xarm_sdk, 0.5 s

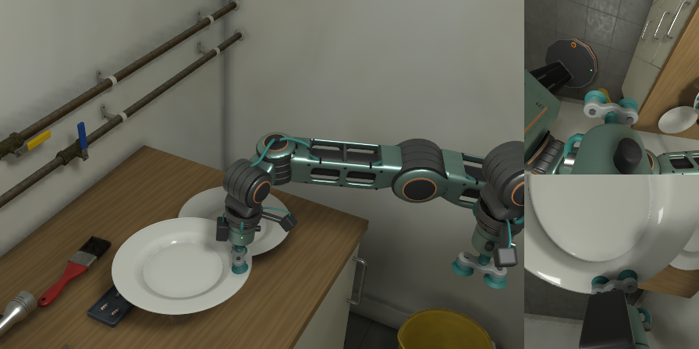R 727 -413 140, 8 -2 -100, -24 -97 0, 0. L 451 -77 346, 0 -7 -100, 71 -70 5, 40. Camera 986 500 1019, -26 -77 -58, -95 30 3
right.set_servo_cartesian([726.6, -413.0, 140.0, 179.8, -4.9, -13.9])
right.set_gripper_position(0)
left.set_servo_cartesian([451.2, -77.1, 346.1, 177.4, 2.7, 45.5])
left.set_gripper_position(850)

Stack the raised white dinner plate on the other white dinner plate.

right.set_servo_cartesian([724.4, -412.5, 155.0, 180.5, -7.2, -14.0])
left.set_servo_cartesian([450.6, -76.7, 346.2, 177.3, 2.7, 45.5])
